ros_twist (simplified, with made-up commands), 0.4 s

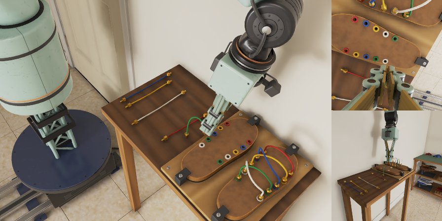R 230 -718 132, -14 18 -97, -97 -24 10, 3. Base. Camera -177 -1022 760, 42 50 -75, 76 -65 0

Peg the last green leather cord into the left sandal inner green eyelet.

twist: {linear: {x: -0.003, y: -0.117, z: -0.060}, angular: {x: 0.57, y: -0.03, z: 0.00}}
gripper: {position: 0.004}
cmd_vel: {linear: {x: 0.000, y: 0.000}, angular: {z: 0.000}}
